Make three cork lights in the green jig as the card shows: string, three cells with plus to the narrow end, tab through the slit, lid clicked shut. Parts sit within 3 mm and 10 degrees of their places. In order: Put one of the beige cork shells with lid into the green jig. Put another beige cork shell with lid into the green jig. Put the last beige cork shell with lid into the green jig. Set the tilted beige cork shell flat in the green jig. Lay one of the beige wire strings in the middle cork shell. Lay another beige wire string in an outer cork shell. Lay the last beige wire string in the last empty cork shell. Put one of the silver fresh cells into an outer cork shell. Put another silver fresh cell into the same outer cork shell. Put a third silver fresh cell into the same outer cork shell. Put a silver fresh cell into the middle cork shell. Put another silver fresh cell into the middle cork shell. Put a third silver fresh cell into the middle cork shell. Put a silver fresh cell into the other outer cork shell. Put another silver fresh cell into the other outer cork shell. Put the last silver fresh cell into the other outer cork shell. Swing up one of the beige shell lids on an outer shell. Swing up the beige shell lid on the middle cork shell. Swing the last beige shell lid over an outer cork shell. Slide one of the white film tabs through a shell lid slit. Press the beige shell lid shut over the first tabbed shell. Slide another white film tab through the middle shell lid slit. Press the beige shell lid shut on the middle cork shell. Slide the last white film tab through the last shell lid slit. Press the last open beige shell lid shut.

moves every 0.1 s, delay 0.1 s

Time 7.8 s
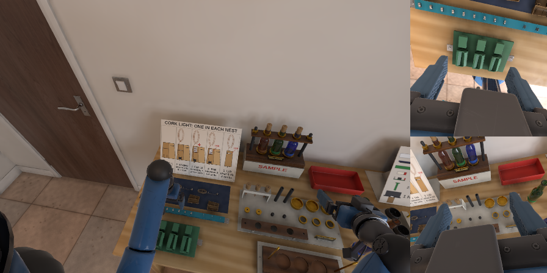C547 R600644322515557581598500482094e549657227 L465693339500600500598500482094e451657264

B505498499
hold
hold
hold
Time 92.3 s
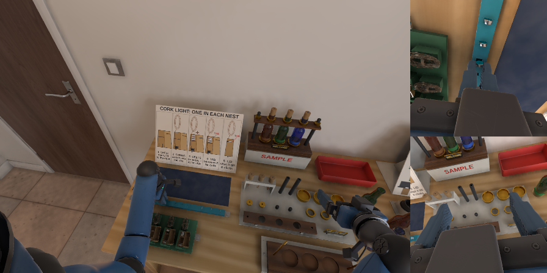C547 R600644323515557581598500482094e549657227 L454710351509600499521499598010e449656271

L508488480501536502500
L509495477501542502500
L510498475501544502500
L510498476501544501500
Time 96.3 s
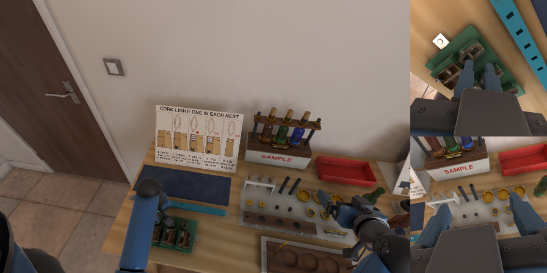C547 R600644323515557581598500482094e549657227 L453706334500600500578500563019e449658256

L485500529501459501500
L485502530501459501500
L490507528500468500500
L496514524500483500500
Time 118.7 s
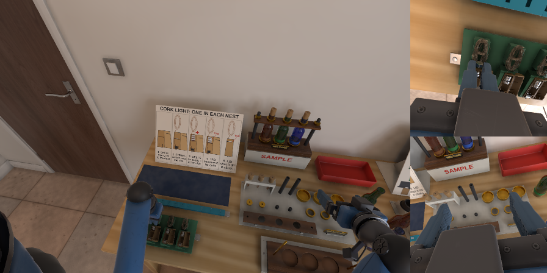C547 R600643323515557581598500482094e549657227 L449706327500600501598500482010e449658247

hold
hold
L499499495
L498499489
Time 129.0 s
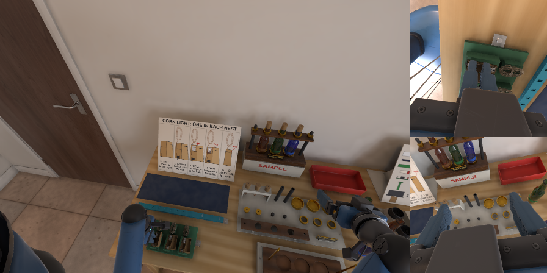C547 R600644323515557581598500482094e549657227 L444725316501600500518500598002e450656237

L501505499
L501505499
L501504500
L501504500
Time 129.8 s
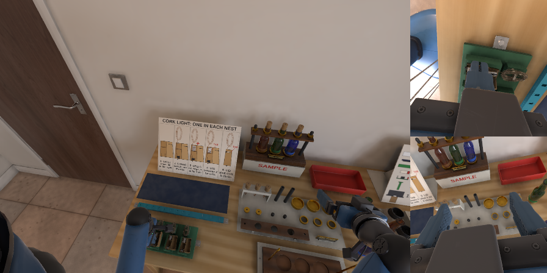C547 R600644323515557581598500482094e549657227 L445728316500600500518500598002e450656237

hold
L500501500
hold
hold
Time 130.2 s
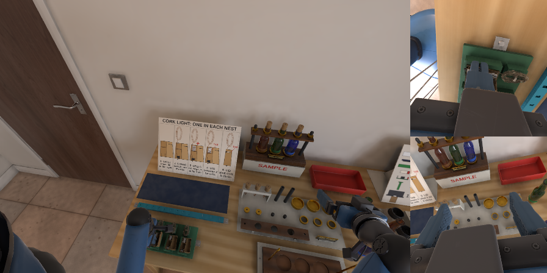C547 R600644323515557581598500482094e549657227 L445729316500600500518500598002e450656237

hold
L500494499
L501488500500500501500
L508484503501500506500
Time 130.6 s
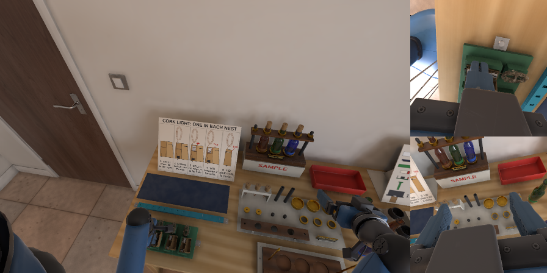C547 R600644323515557581598500482094e549657227 L445728316500600500518500598002e450656237

L516484505502500513500
L520492503503500520500
L520501500504500525500
L515506499505500530500
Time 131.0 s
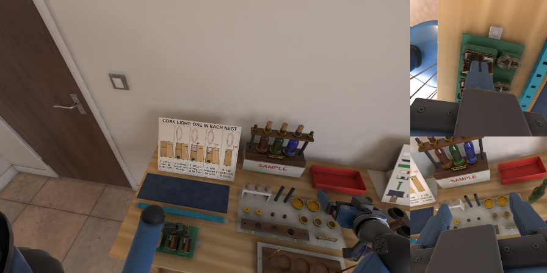C547 R600643323515557581598500482094e549657227 L452723317477597504518501598002e444657239

L507506500506500533500
L502504500506500531500
L501502500505500524500
L500502500503500514500
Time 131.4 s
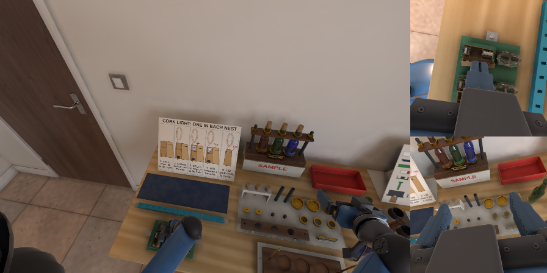C547 R600644323515557581598500482094e549657227 L455725317436576511518500598002e447658250

L497501500
L496500501
L495499500499500498500
L495498500499500496500
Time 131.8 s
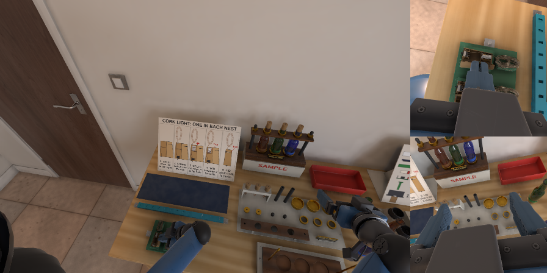C547 R600644323515557581598500482094e549657227 L454725317430570513518500598002e447658251

L495498501499500493500
L495498501498500490500
L495498501498500488500
L494498501498500486500
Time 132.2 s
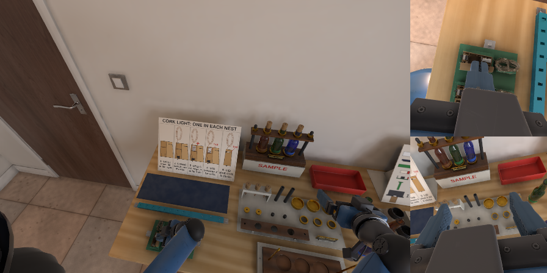C547 R600644323515557581598500482094e549657227 L452725317439579511518500598002e444657246

L494500501497500484500
L494500501497500483500
L495500501497500483500
L495501501497500484500
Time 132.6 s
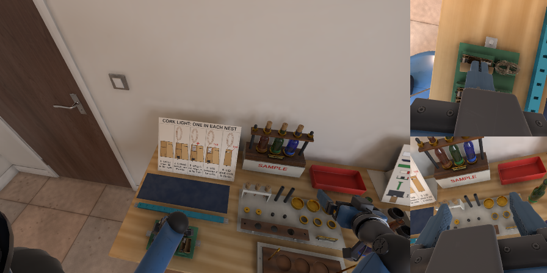C547 R600643323515557581598500482094e549657227 L449724318460591507517500598002e444657240

L496501501498500486500
L497501501499500490500
L498501500499500493500
L499501500499500495500
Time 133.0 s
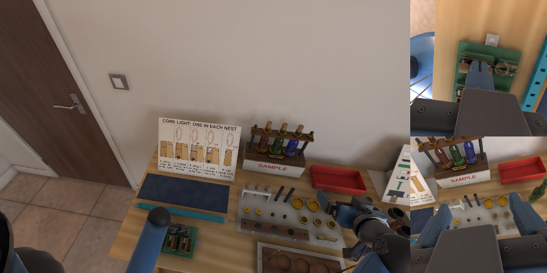C547 R600644323515557581598500482094e549657227 L448725318478597504518500598002e446656238

hold
hold
hold
hold
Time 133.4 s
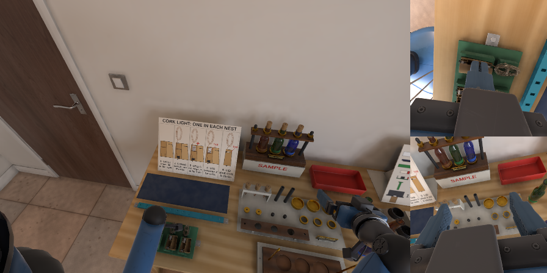C547 R600644323515557581598500482094e549657227 L447725318481598503518500598002e447656238

L501498498500500499540
L503497497500500498540
L502498498500500498540
L501499499499500499540
L500500499499500500540
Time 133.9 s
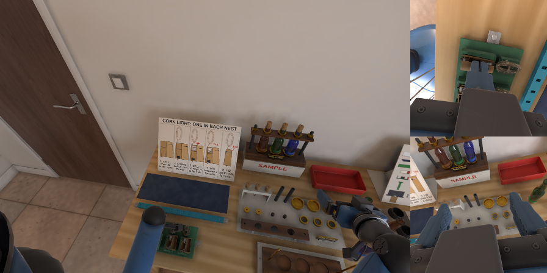C547 R600644323515557581598500482094e549657227 L448724318483599503518500598007e447656237

L500500500500500501540
L500500500500500500533
L500500500500500500500
hold
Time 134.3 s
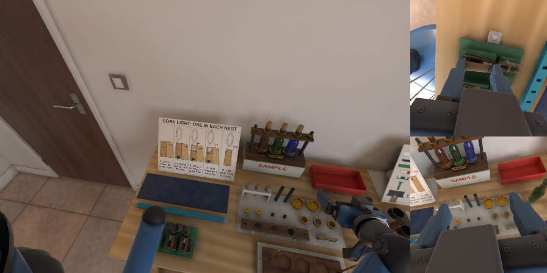C547 R600644323515557581598500482094e549657227 L448724318483599503518500598042e447656237

hold
hold
hold
L499503500
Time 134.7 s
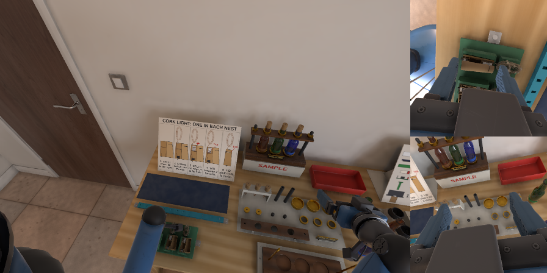C547 R600644323515557581598500482094e549657227 L448724318483598503518500598062e447656238

L499506500500500499500
L499508500
L499508500500500499500
hold
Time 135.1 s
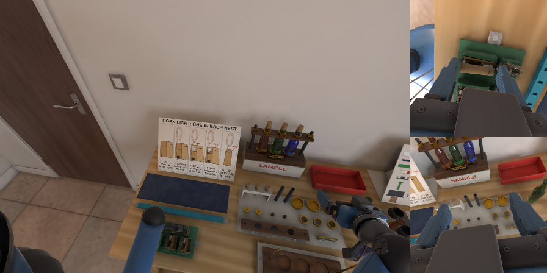C547 R600644323515557581598500482094e549657227 L448727318484599503518500598062e447656238

L500501500
hold
L500500499500500500489
hold
hold
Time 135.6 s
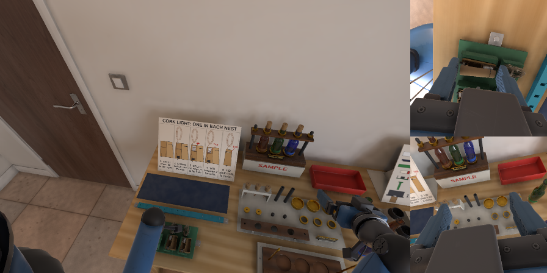C547 R600644323515557581598500482094e549657227 L448728317484599503518500598062e447656238

hold
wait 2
L500500500500500500496
hold
hold
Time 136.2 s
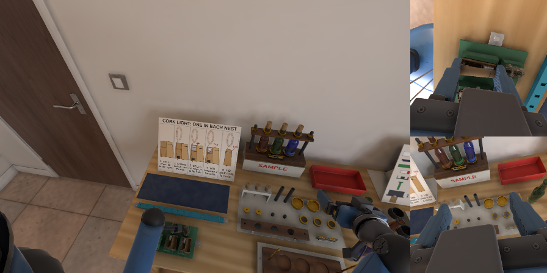C547 R600644323515557581598500482094e549657227 L448728317484599503518500598054e447656238

L500499500500500499500
L500499501500500497500
L500500500499500495500
L500500500498500491500
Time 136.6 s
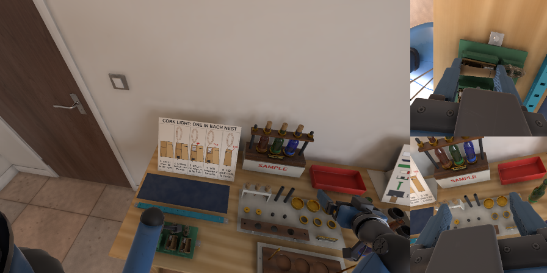C547 R600644323515557581598500482094e549657227 L448728318487599502518500598053e448656238

L500499500498500487500
L499499501498500486500
L499499501498500486500
L500500500498500489500
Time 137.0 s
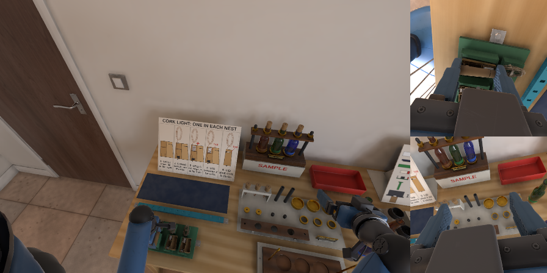C547 R600644323515557581598500482094e549657227 L448728318506600499518500598053e450657240

L500500500499500493500
L500500500499500497500
hold
hold
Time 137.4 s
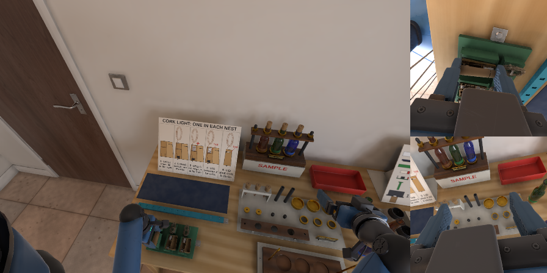C547 R600644323515557581598500482094e549657227 L448728318516599497518500598053e451657241

L500499500500500500510
L500499500500500500508
hold
hold
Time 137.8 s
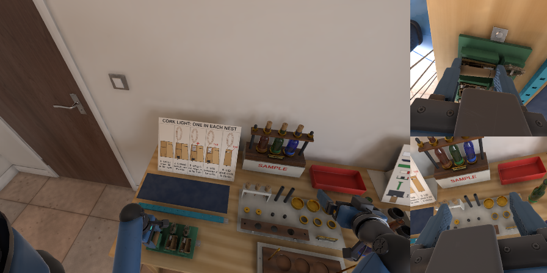C547 R600644323515557581598500482094e549657227 L448728318516599497518500598056e451657241

hold
hold
L500497500
L500491500
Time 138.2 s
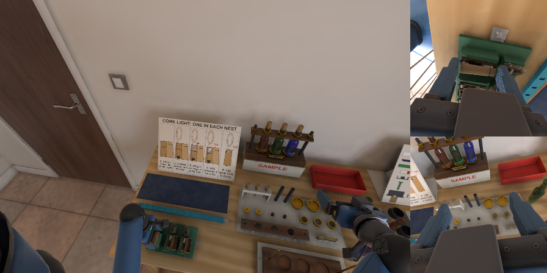C547 R600644323515557581598500482094e549657227 L448728318516599497518500598061e451657241

L506487498501500506500
L518488496502499516500
L527492495503498522500
L529495496504497524500
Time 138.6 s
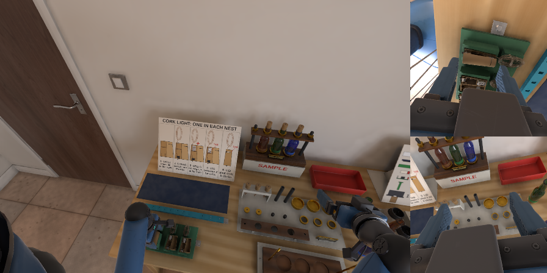C547 R600643323515557581598500482094e549657227 L453723317500600499517501599061e447656238

L528497496504497524500
L528500496503498524500
L530504496503498524500
L525507496503498520500
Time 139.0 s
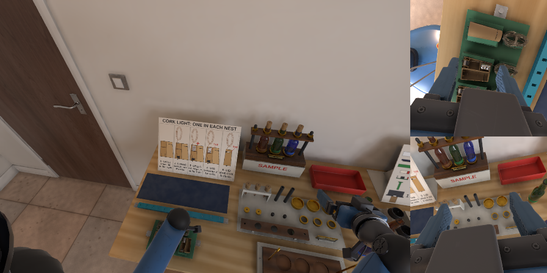C547 R600643323515557581598500482094e549657227 L465722315463593504513501599061e445658248

L513510497501498510500
L504511498500499502500
L500506499
hold
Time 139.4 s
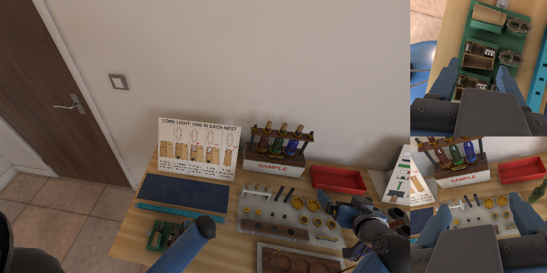C547 R600644323515557581598500482094e548657227 L470726314450586505511500599061e448658252

hold
hold
L499504501
L496508501
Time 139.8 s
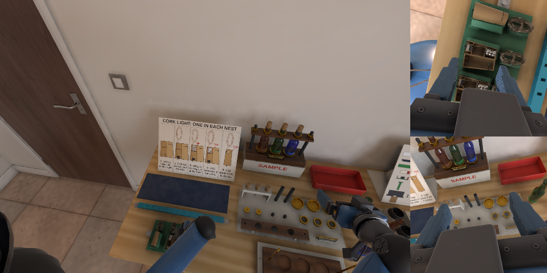C547 R600643323515557581598500482094e549657227 L470727314451587505511500599061e448658252

L495509500
L495508500
hold
L499501500
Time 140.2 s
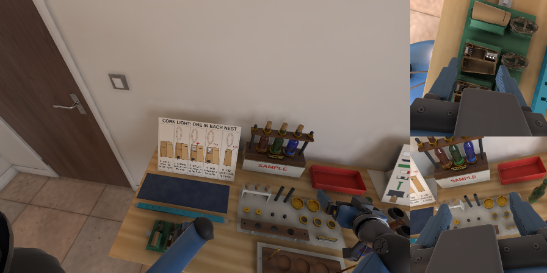C547 R600644323515557581598500482094e549657227 L468730314451587505511500599061e448658252

L500500500500500500488
hold
hold
hold
hold
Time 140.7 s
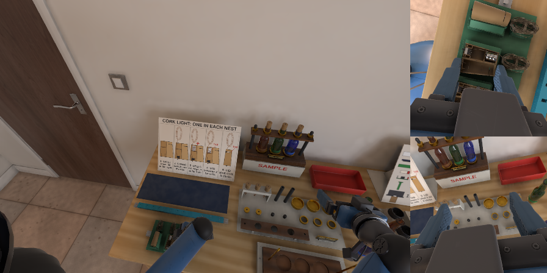C547 R600644323515557581598500482094e549657227 L468730314451587505511500599053e448658252

hold
L500499500499500496500
L500499500499500490500
L500498500498500482500
L500497500496500475500
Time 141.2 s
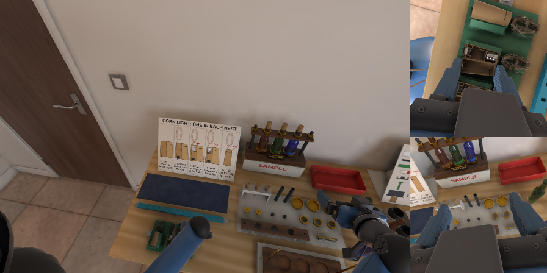C547 R600644323515557581598500482094e549657227 L468730314460592504511500599053e445658248

L500497500495500468500
L499496500495500464500
L499496500495500463500
L499495500495500463500
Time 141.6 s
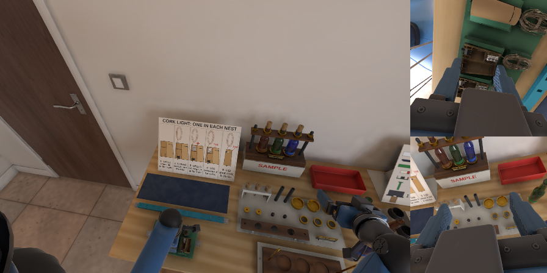C547 R600643323515557581598500482094e549657227 L468728314509600496512503599053e447657239

L499496501496499466500
L499497501496499471500
L499498501497500479500
L499498501498501487510
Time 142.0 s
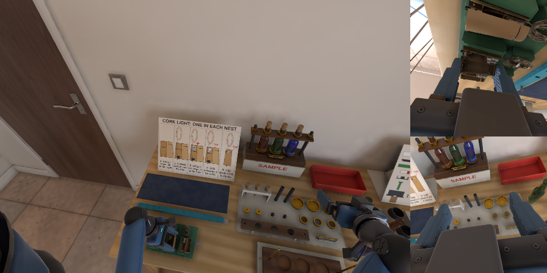C547 R600644323515557581598500482094e549657227 L467727314554584491512503599053e451657245

L499499500499501494509
hold
hold
hold
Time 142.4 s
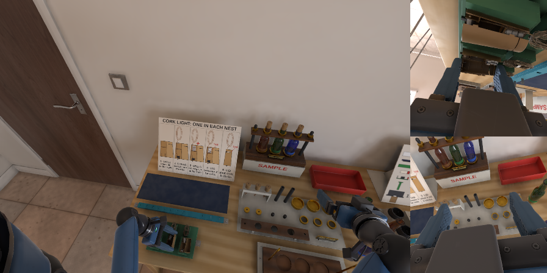C547 R600643323515557581598500482094e549657227 L467727314561578489513503599058e451658247

L500500500
L499499500501500501500
L495498500503502504500
L491497500504505509500
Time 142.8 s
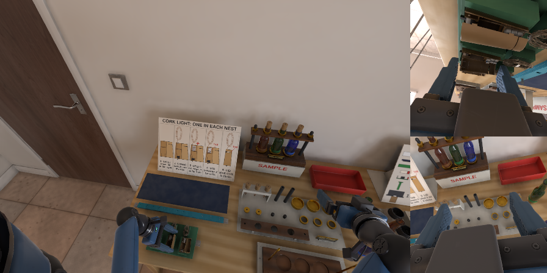C547 R600644323515557581598500482094e549657227 L467726314560580490514502599062e451657246

L488496500504504517500
L486495500505502523460
L488496499505500526460
L491498498504500526460
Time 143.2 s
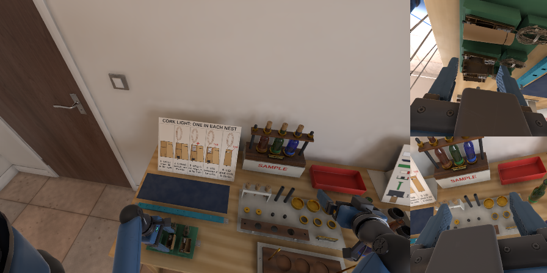C547 R600644323515557581598500482094e549657227 L461725315535593493518500598062e450657239

L494500498504500523460
L497501498504500518465
L499502498503500512500
L500502499501500507500
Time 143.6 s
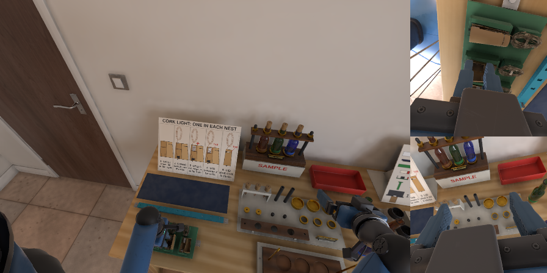C547 R600644323515557581598500482094e549657227 L459725314504600499518500598005e446656235

L501503499
L501504499
L501504499
L501504499
